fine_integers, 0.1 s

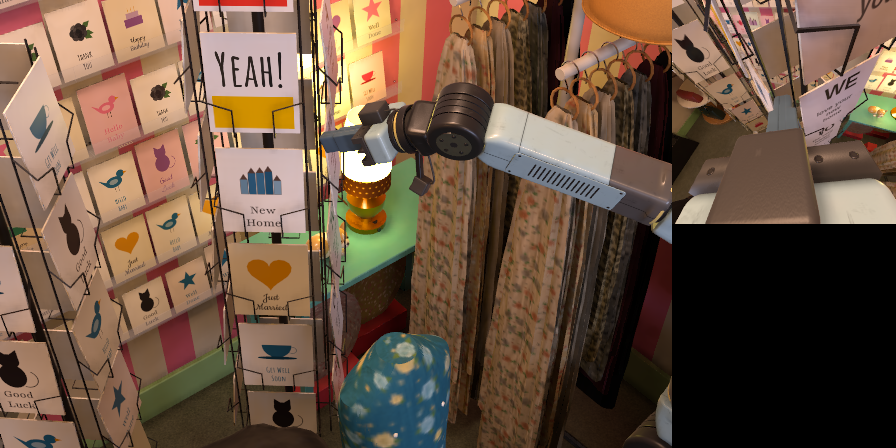R 656 381 1569, 80 41 -43, 45 -89 0, 0. Camera -247 1031 2389, 61 -44 -66, -60 -80 -2
65589,38063,156872,-23974,-5744,-15132,0

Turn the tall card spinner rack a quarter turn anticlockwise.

66702,38674,156939,-23938,-5751,-15165,0
